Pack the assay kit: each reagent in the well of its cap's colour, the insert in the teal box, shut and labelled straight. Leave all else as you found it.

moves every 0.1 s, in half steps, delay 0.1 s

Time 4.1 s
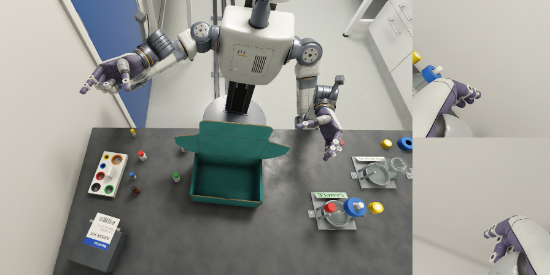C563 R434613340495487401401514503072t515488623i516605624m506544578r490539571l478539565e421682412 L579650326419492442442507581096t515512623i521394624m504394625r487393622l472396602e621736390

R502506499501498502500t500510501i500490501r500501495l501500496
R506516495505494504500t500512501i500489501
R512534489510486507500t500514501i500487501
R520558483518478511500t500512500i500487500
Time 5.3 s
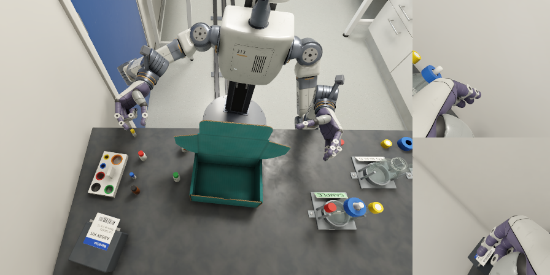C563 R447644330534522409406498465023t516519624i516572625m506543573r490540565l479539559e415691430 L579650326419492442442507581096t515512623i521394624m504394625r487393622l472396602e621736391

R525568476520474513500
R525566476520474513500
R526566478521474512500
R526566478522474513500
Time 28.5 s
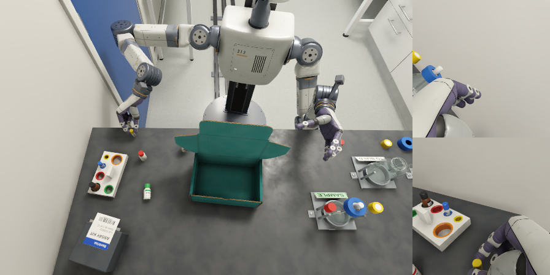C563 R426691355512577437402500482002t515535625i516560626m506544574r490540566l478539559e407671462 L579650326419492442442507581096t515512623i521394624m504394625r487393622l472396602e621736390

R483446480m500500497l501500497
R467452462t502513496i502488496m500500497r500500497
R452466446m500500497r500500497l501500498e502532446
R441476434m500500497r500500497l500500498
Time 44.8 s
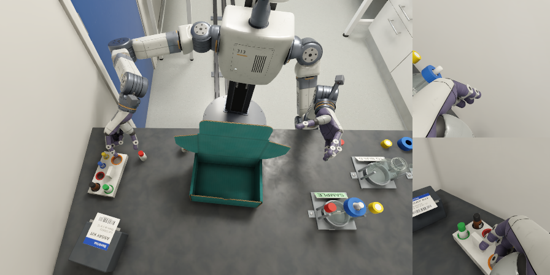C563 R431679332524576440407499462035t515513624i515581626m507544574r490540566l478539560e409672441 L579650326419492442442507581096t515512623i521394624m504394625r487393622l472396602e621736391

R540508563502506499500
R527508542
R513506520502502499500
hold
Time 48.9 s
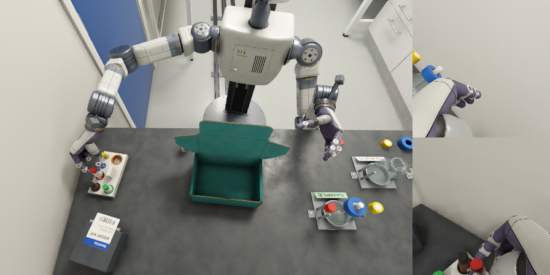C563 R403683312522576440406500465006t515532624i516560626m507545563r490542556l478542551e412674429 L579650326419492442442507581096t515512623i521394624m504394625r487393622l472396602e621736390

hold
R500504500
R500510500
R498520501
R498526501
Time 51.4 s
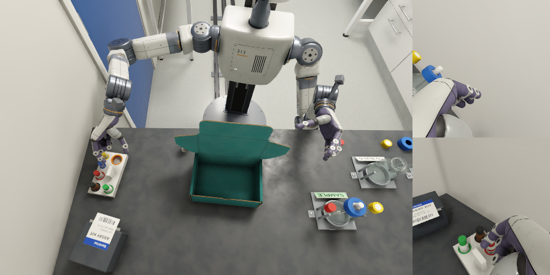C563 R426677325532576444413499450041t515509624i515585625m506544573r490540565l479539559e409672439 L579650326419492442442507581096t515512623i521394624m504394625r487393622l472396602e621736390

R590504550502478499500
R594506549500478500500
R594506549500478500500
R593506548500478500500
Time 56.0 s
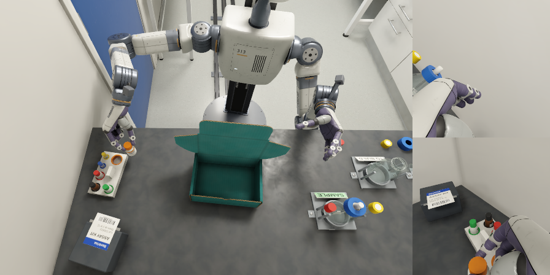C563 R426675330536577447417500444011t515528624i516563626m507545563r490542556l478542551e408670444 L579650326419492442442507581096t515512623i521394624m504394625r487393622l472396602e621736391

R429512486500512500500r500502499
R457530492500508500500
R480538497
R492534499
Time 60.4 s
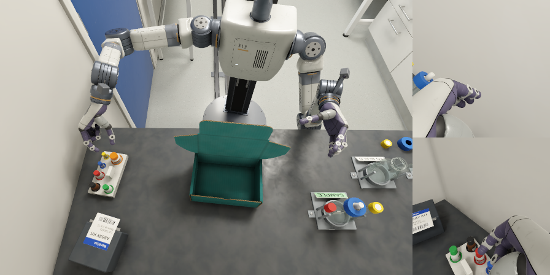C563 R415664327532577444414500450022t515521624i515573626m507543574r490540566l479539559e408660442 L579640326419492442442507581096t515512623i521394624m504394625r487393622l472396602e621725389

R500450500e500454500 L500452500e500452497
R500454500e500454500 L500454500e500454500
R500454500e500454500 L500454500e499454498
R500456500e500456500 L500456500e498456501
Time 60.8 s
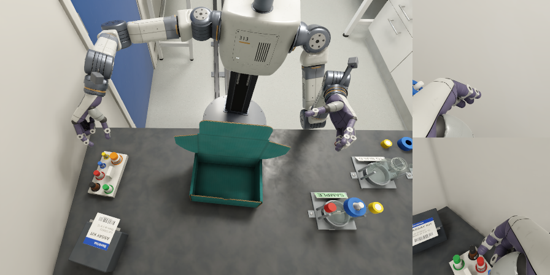C563 R415654327532577445414500450022t515521624i515573626m507543574r490540566l479539559e408651442 L579630326419492442442507581096t515512623i521394624m504394625r487393622l472396602e621715388

R500460500e500456503 L500460500e501460504
R500458500e500456503 L500458500e501456502
R500458500e500456500 L500458500e501456502
R500454500e500456500 L500454500e500456500
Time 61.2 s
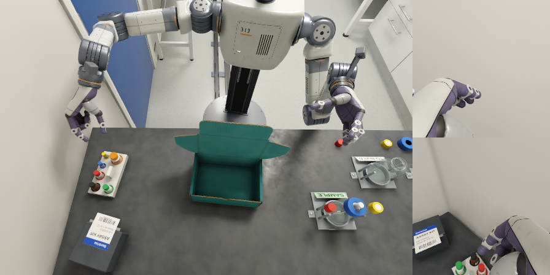C563 R415646327532577444414500450022t515521624i515573626m507543574r490540566l479539559e408642442 L579621326419492442442507581096t515512623i521394624m504394625r487393622l472396602e621706389

R500454500e500456500 L500454500e500454500
R500452500e500454500 L500452500e499454498
R500456500e500454500 L500456500e500456500
R500456500e500456500 L500456500e500456500
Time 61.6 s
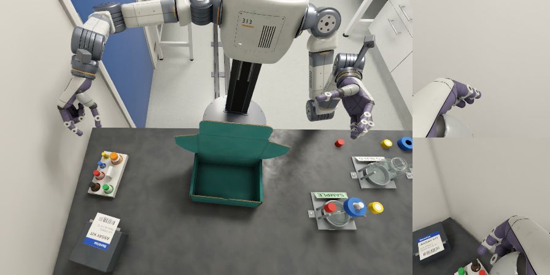C563 R415636327532577445414500450022t515521624i515573626m507543574r490540566l479539559e408633442 L579612326419492442442507581096t515512623i521394624m504394625r487393622l472396602e621697388

R500458500e500456503 L500458500e500458503
R500458500e501456502 L500458500e500458503
R500456500e500456500 L500458500e500458503
R500456500e500456500 L500456500e500456500
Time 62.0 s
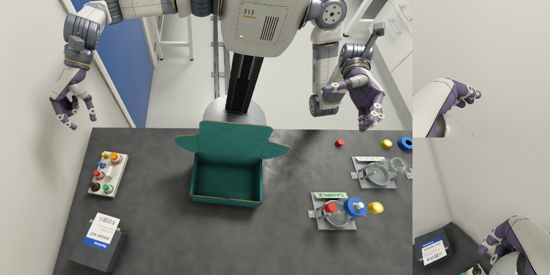C563 R415628327532577444414500450022t515521624i515573626m507543574r490540566l479539559e408624442 L579604326419492442442507581096t515512623i521394624m504394625r487393622l472396602e621689389

R500458500e500456500 L500456500e501456502
R500464500e500458503 L500464500e502462509
R500474500e499464506 L500474500e501472514
R500486500 L500486500e500484510
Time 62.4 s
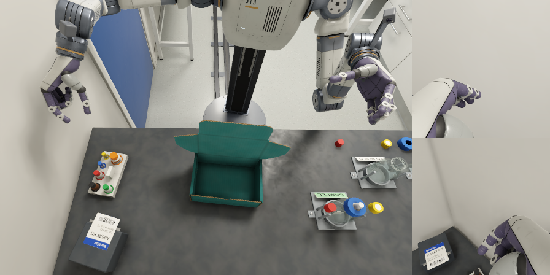C563 R415620327532577444414500450022t515521624i515573626m507543574r490540566l479539559e408615443 L579596326419492442442507581096t515512623i521394624m504394625r487393622l472396602e621681390

hold
hold
hold
hold
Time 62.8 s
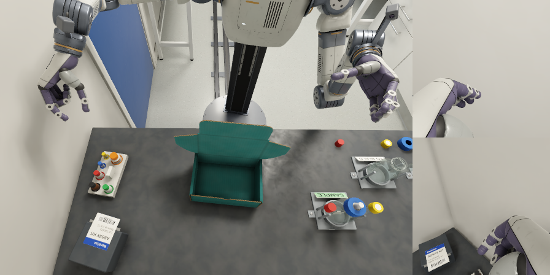C563 R415619327532577445414500450022t515521624i515573626m507543574r490540566l479539559e408615443 L579595326419492442442507581096t515512623i521394624m504394625r487393622l472396602e621681391

hold
hold
Li499500500m500507500r500502500
Li497500500m500533494r500520501l501508504
Li495500500m501555473r501551487l503537506
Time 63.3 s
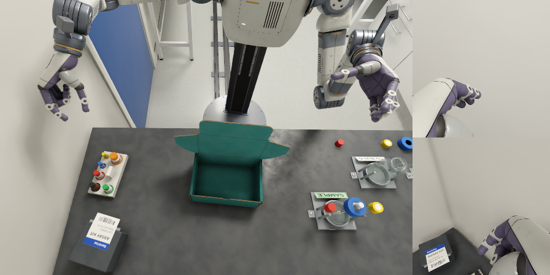C563 R415619327532577444414500450022t515521624i515573626m507543574r490540566l479539559e408615443 L579595326419492442442507581096t515512623i520394624m504406625r487399622l472397603e621681391

Li495500500m502550457r502562458l507561486
Lm502527461r502541448l506553460
Lr502515463l504526456
Lm500502492l500504474
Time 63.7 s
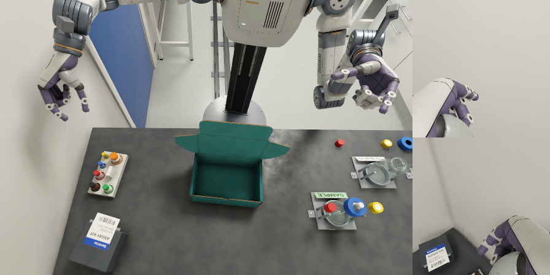C563 R415619327532577444414500450022t515521624i515573626m507543574r490540566l479539559e408615443 L579595326419492442442507581072t515512623i515395624m506456580r490460572l479462571e621681391

Lm500501495r500500498l500500492
Lm500500496r500499496l501500495
hold
Lr500500498l500499497
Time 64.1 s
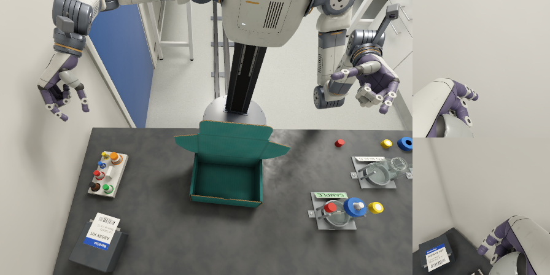C563 R415619327532577444414500450022t515521624i515573626m507543574r490540566l479539559e408615443 L579595326419492442442507581072t515512623i515395624m506456575r490460567l479462561e621681391

Lt500497501i500506501r500500499
L498500501501504494500t500488502i500517502
L496500501500508487500t500489501i500516501
L492502499499514476500t500488500i500513500
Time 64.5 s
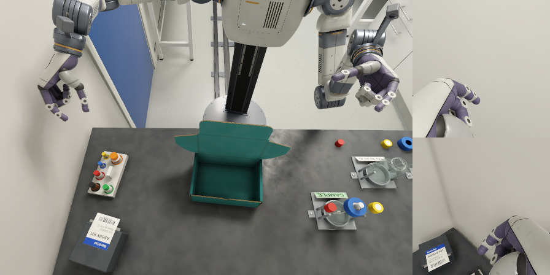C563 R415619327532577444414500450022t515521624i515573626m507543574r490540566l479539559e408615443 L579595326417496444444509582055t515502625i515409625m506456574r490460566l479461560e623679390

L486504495499520466500t500491500i500512500
L484504495500524457500t500489500i500513500
L480504497498526454500t500488500i500512500
L479504498495528454500t500490500i500511500
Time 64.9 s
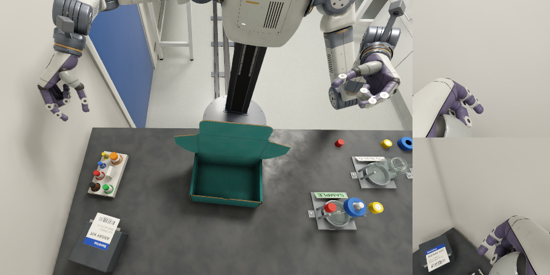C563 R415619327532577444414500450022t515521624i515573626m507543574r490540566l479539559e408615443 L575596326412519457461522589034t515490625i515424625m506456574r490460566l479461560e636670385

L478506497494530455500t500490500i500505500
L479504496495532456500t500491500i500504500
L478504497493532458500t500491500
L478504497490534457500t500495499i500509499m500500499r500500499l500500499
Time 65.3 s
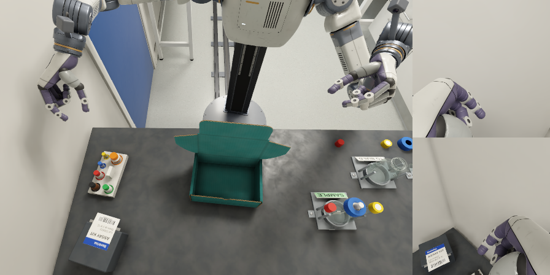C563 R415619327532577444414500450022t515521624i515573626m507543574r490540566l479539559e408615443 L571598325414545475490533594020t515478625i515430625m506456574r490460566l479461560e645659380

L478506497487534460500t500498500i500501500m500501500r500501500l501500500
L478506497487534462500t500494499i500506499m500500499r500500499
L478506497487534462500t500499500i500497500m500500501r500500501
L475506496485536464500
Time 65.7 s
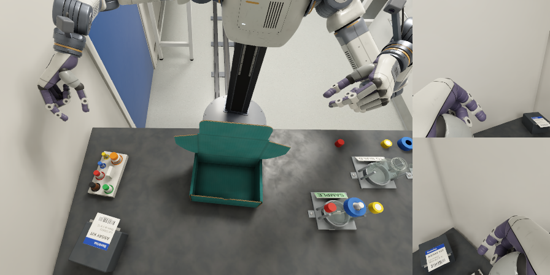C563 R415619327532577444414500450022t515521624i515573626m507543574r490540566l479539559e408615443 L567601325425566490522539589012t515473624i515435625m506457574r490460566l479461559e647649375

L475506496485538466500
L476508498483538468500
L476508498484538469500
L474508499483540470500
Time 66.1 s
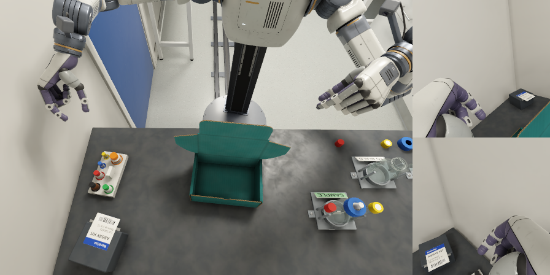C563 R415619327532577444414500450022t515521624i515573626m507543574r490540566l479539559e408615443 L562603325441581500553539575015t515475624i515432625m506456575r490460567l479461560e644641369

L474508499481540472500
L474508499480542473500
L477508500481544474500
L476508501482544476500
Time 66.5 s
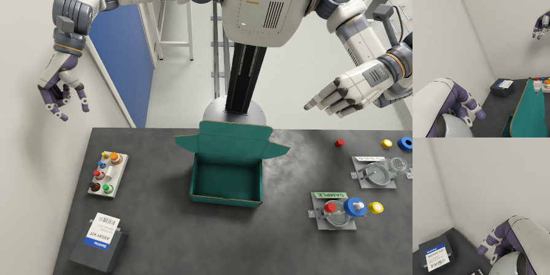C563 R415619327532577444414500450022t515521624i515573626m507543574r490540566l479539559e408615443 L558605325459591504579534551015t515475624i515432625m506456575r490460567l479461560e637635363

L476510501482544479500
L473510500480546480500
L473510500480550480500
L473512500481552482500
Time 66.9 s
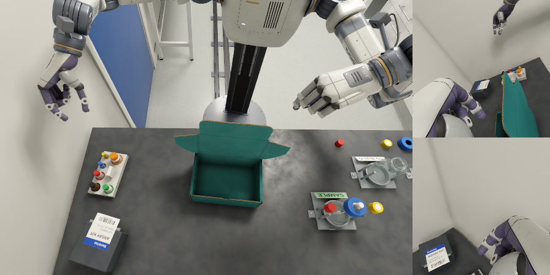C563 R415619327532577444414500450022t515521624i515573626m507543574r490540566l479539559e408615443 L553607325474597502595525518015t515475624i515432625m506456575r490460567l479461560e629629358

L473512500481550484500
L474512502482550489500
L474512502483550490500
L476512501484550492500e474472492
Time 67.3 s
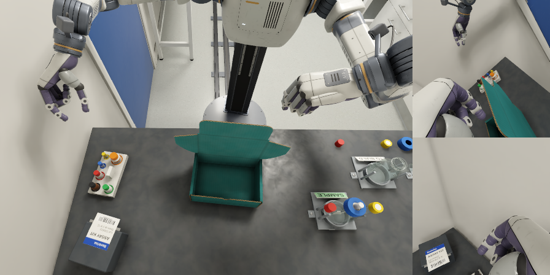C563 R415619327532577445414500450022t515521624i515573626m507543574r490540566l479539559e408615443 L549610325483599498597516481015t515475624i515432625m506456575r490460567l479461560e620625355

L476512501484550495500e481464492
L477512500485550496500e488460494
L476514501487550500500e486462495
L476512501487550502500e478466494
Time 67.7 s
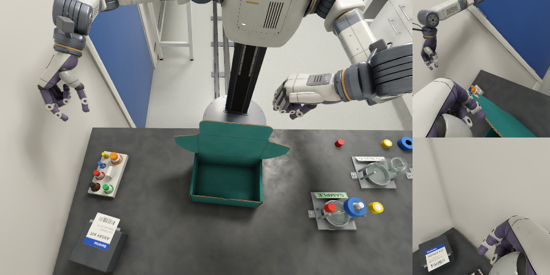C563 R415619327532577444414500450022t515521624i515573626m507543574r490540566l479539559e408615443 L544612325484599493585510447015t515475624i515432625m506456575r490460567l479461560e617617353

L476514501486550505500e476472495
L476514501488552507500e473478498
L476514501490550510500e474474495
L476516501491550514500e472482496
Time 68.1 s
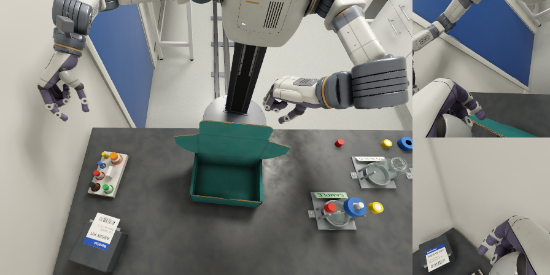C563 R415619327532577445414500450022t515521624i515573626m507543574r490540566l479539559e408615443 L539615325477597491561507421015t515475624i515432625m506456575r490460567l479461560e612612352

Re500498500 L474516499490548517500e474482499
L474516499490548520500e474486499
L476516498490546523500e477488500
L474516499490546527500e474496499
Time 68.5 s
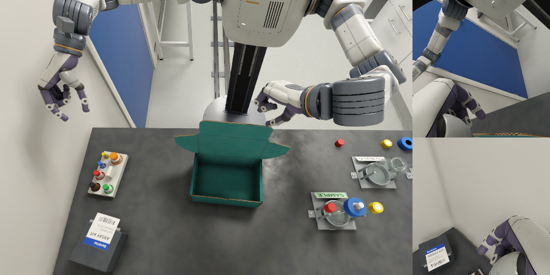C563 R415619327532577445414500450022t515521624i515573626m507543574r490540566l479539559e408614443 L533618325462592495531507405015t515475624i515432625m506456575r490460567l479461560e607609352

L474518499490544530500e474504499
L474518499490542533500e482498499
L476518498490538533500e490492500
L480514497490530527500e493490500
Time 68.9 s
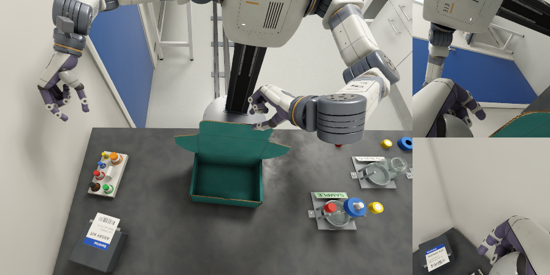C563 R415619327532577444414500450022t515521624i515573626m507543574r490540566l479539559e408614443 L527621325443582502501503400015t515475624i515432625m506456575r490460567l479461560e603609352

L487510500494520519500e493500500
L493504500498510511500e497498500
hold
hold
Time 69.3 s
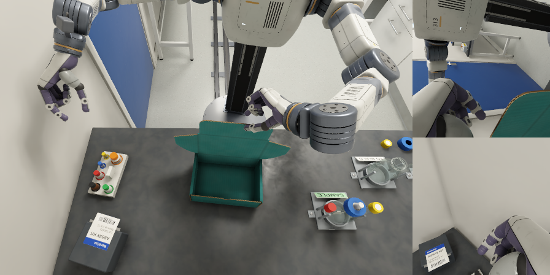C563 R415619327532577445414500450022t515521624i515573626m507543574r490540566l479539559e408615443 L525622325436576506491500400015t515475624i515432625m506456575r490460567l479461560e602608352

hold
L500500500
L499502498t500495500i500503500
L494506499
L490510500499502498500i500503500
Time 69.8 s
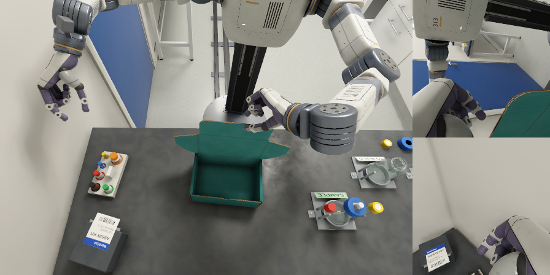C563 R415619327532577444414500450022t515521624i515573626m507543574r490540566l479539559e408615443 L525623325436576506491500400011t515471624i516434625m506457575r490460567l479461560e602608352

L483518500t500496500i500504500
L478522501
L476528501t500497500i500504500
L478526501t500496500i500504500
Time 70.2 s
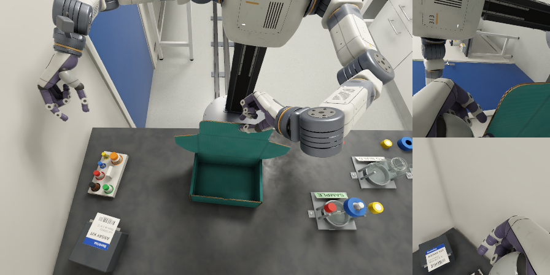C563 R415619327532577445414500450022t515521624i515573626m507543574r490540566l479539559e408615443 L521627325436577506490500400005t515468624i516438625m506457575r490460567l479461560e599610352

L486520501i500504500
L494510502t499496500i500504500
Lt499496500i500504500
Lt500496500i501504500
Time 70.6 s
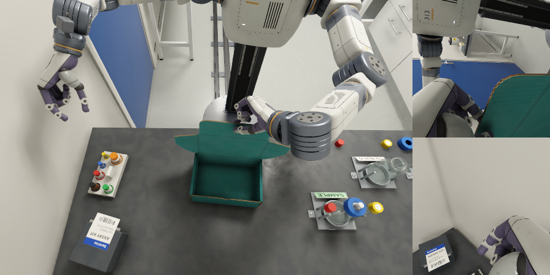C563 R415619327532577445414500450022t515521624i515573626m507543574r490540566l479539559e408615443 L519629325436577506490500400000t515463624i516443625m506457575r490460567l479461560e598611352

Lt500496500i500505500
Lt500496500i500505500
L500498500t500498499i500503499r500500499
L500492500t501489496i502511495m500500498r500500498l500500499
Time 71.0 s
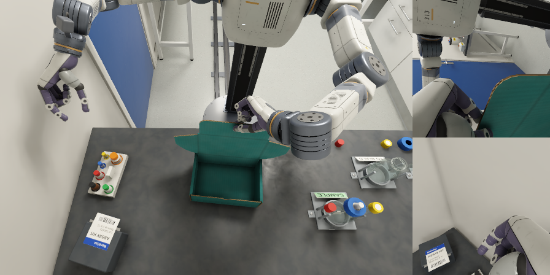C563 R415619327532577444414500450022t515521624i515573626m507543574r490540566l479539559e408615443 L519629325436577506490500400000t515461625i516446626m506457575r490460566l479461560e598611352

L497482500t503480491i504519490m500500497r500500497l500500497
L498472501501498502500t503475488i504523488m500500497r500500497
L497468502500496500500t503476489m500500497r500500497l501500497
L497474502500492500500m500500497r500500497
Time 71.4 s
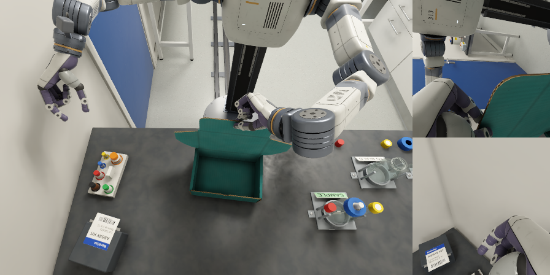C563 R415619327532577445414500450022t515521624i515573626m507543574r490540566l479539559e408615443 L519625325436577505492500400000t516459624i517447625m506456571r490460563l479461557e597609352

L494486505500488500500m500500497r500500497l500500498
L492496506498484501500i503522489m500500497r500500497l500500498
L489500506498478501500
L485500506500470500500m500500497r500499497l500499498e539508498
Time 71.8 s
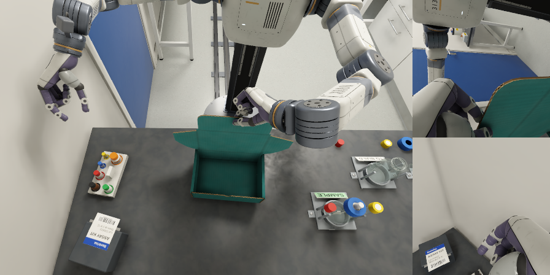C563 R415619327532577445414500450022t515521624i515573626m507543574r490540566l479539559e408615443 L517623326436577498503500400000t516459624i517447625m506456568r491460560l479461554e601610352

L480500507500464500500e542508499
L478500507500460500500m500500497l500499498e542506499
L478500507501456502500m500500497r499499499
L474498505500452503500
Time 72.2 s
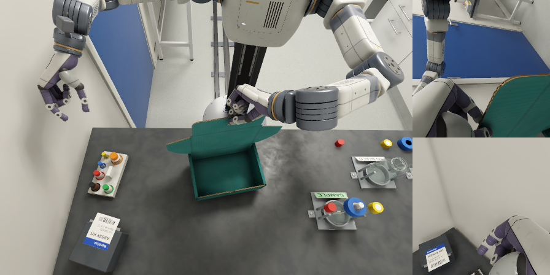C563 R415619327532577445414500450022t515521624i515573626m507543574r490540566l479539559e408614443 L513623326439577481529500404000t515459624i517447625m506456564r490459557l479459552e609612352

L471500502498448501500m500499498r499499499l500499499
L470500500500442500500
L469498496500438500500e528474504
L470498493498434501500r500498499e524460505
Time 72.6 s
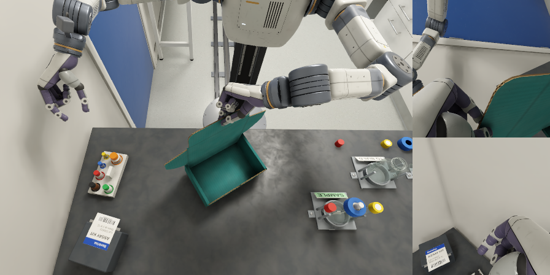C563 R415619327532577445414500450022t515521624i515573626m507543574r490540566l479539559e408615443 L507623325451577459564500423000t515459624i517447625m506455562r490458556l478458551e615610353

L470498487498432501500e511448504
L472498483501432502500e495444504
L477498480500432500500e481440504
L480500477500432500500e472444506
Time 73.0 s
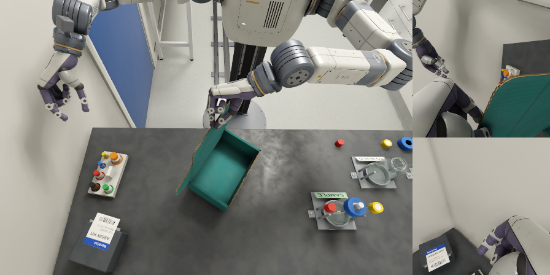C563 R415619327532577445414500450022t515521624i515573626m507543574r490540566l479539559e408614443 L503623321474577442592500460000t515459624i517447625m506455562r490457556l478458551e615599354

L484498472498428501500e458444507
L489498468498426501500
L496498468499424498500
L502498466499426498500
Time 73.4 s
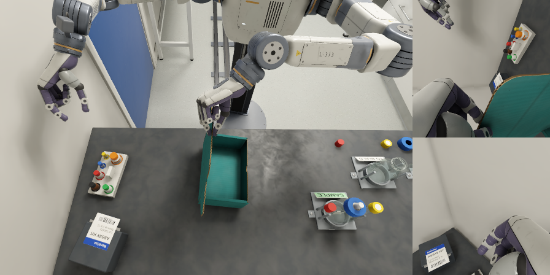C563 R415619327532577444414500450022t515521624i515573626m507543574r490540566l479539559e408614443 L502623315505577436600500508000t515459624i517447625m506455562r490457556l478458551e605590355

L506498468500428500500
L512500469500432500500e432478513
L516498471499432498500e432478516
L520498473499434498500e433482518
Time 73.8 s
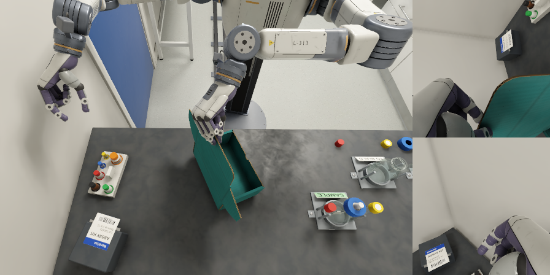C563 R415619327532577445414500450022t515521624i515573626m507543574r490540566l479539559e408614443 L505623309534577446585500553000t515459624i517447625m506455562r490457556l478458551e592586357

L522498476499436498500e435492516
L524500479500438500500e441514512
L527500482500442500500e446522508
L528502487502448499500
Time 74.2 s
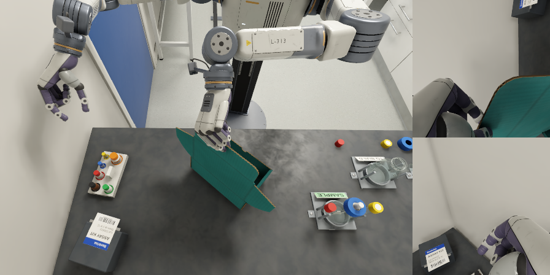C563 R415619327532577444414500450022t515521624i515573626m507543574r490540566l479539559e408614443 L510623306553577464556501583000t515459624i517447625m506455562r490457556l478458551e580587359

L527498490500454497500
L524500492499460498500
L521500494499464498500
L519500496500468500500
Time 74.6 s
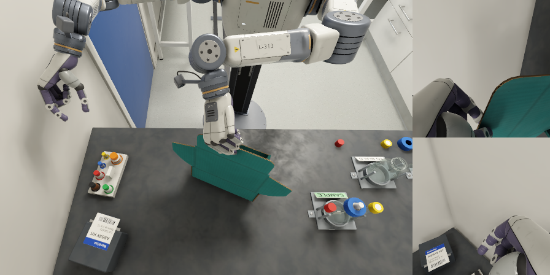C563 R415619327532577444414500450022t515521624i515573626m507543574r490540566l479539559e408614443 L516623305561577481529500596000t515459624i517447625m506455562r490457556l478458551e573589361

L516500498500474500500
L513502498500480500500
L509508498500486500500
L506516498502490499500
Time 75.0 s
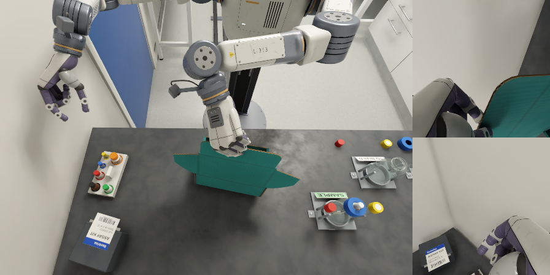C563 R415619327532577445414500450022t515521624i515573626m507543574r490540566l479539559e408614443 L519624305563577491514500599000t515459624i517447625m506455562r490457556l478458551e569590362

L502526499
L502528499
L500522500
L502512499
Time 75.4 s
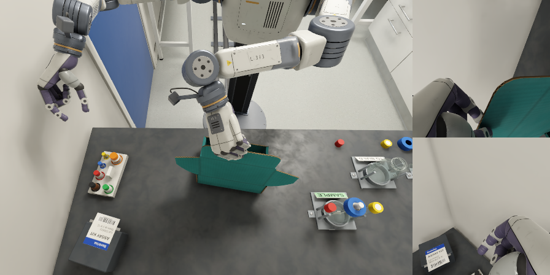C563 R415619327532577445414500450022t515521624i515573626m507543574r490540566l479539559e408614443 L519629304564577493512500599000t515459624i517447625m506455562r490457556l478458551e569593361

hold
hold
hold
R500512497503504500500t500497500i500503500 L498500501t501485494i502514494
R501530494506510501500 L497498500t500498499i500502499
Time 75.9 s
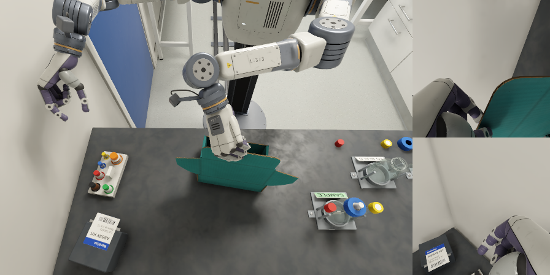C563 R415619327532577444414500450022t515521624i515573626m507543574r490540566l479539559e408614443 L519629304564577493512500599000t515459624i517447625m506455562r490457556l478458551e569593361

R503558490511520502500i500502500 L496496501t500502500i500498500
R503582488515528504500 L493492500t500504500i500496500
R504598482520534503500 L484478502t500508500i499492500m500500502r500501501l500501501
R504602482521536504500 L477466502t500515500i499485500r500501502
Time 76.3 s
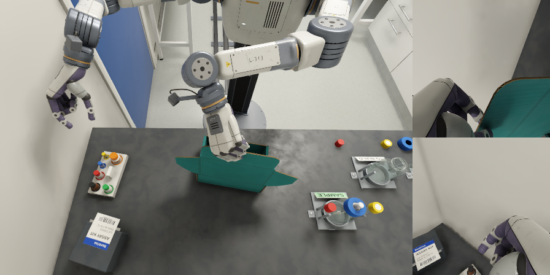C563 R415632325523582447407502463026t515518624i515575626m507543574r490540566l479539559e410618437 L518628304564577493512500599000t515463624i516444625m506455562r490457556l478458551e567592363

R504600482521534504500 L475464504t500512500i499488500m500501507r500502506l501502505
R502598483520534503500 L481470504m500501504r500501504l501501504
R502598483520534503500 L490484503m500501508r500501507l501502504
R504600482521534504500e531526434 Lm500501504r500501505l500501504
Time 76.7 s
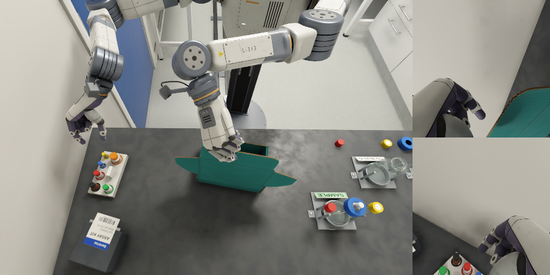C563 R415652322509589455401504487027t515518624i515575626m506543574r490540566l479539559e414624425 L514622305564577493512500599017t515475624i515431625m506456568r490459561l479460555e562590366

R504600479521534504500 Li500500501m500501504r500501503l500500504
R503592480518532504500 Lm500500502r500500502l500500502
R502572486514526502500 L500500500r500500501
R501548492510518503500
